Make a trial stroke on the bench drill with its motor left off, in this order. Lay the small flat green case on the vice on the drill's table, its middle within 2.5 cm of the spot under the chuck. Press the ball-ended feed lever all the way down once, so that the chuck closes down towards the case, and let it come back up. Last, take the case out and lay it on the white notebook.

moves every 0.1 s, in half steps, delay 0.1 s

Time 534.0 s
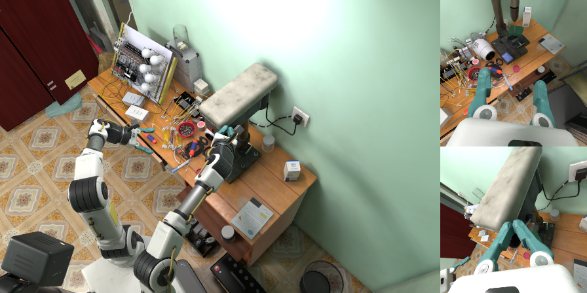C559 R497730406514540590593527473000e449722292 L424767416579561513498523403072e400708338

R517476511493502505500
R508482503
hold
hold
hold
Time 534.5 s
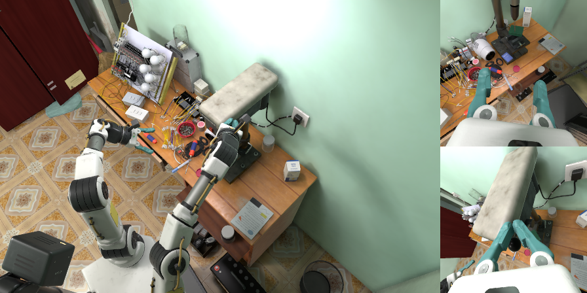C559 R500726409514546587591529470000e455728299 L424767417579561513498523403072e400708338

R497488480
R495484459
R491502437
R489536427500500500540
R486572435499498496540
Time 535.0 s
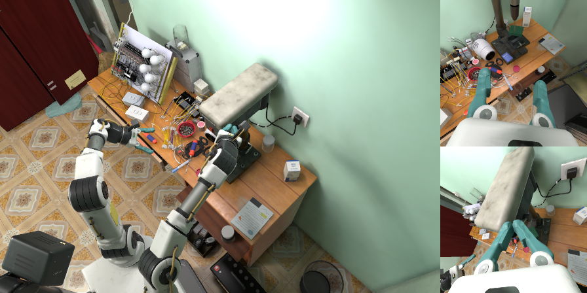C559 R499727398514546588591529470000e448718288 L424767417579561512498522403072e400708338

R487598454495496493540
R488608485492492490540
R488610513491488487540
R489610528492486484540
R491610531491486482535 L499498498
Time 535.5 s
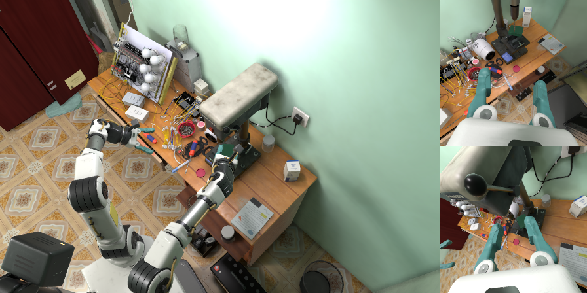C559 R495754396512549586595518477051e448717286 L424767417579561513498523403072e400708338

R491608531491486482500
R491606531494486483500
R491606531494488483500e503546552
R493604531494488485500e501552553
R495594532496492491500
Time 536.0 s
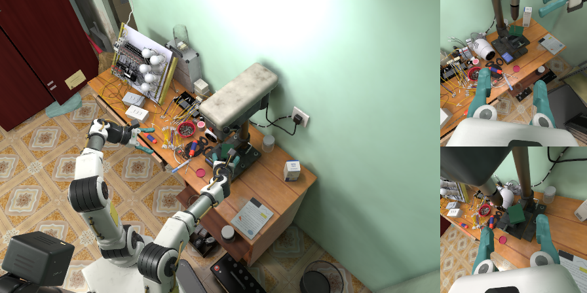C559 R493780404510553584599504486072e449725296 L424767417578561513498523403072e400708338

R500582532498496494500
R502560527
R501540519
R499518509
hold
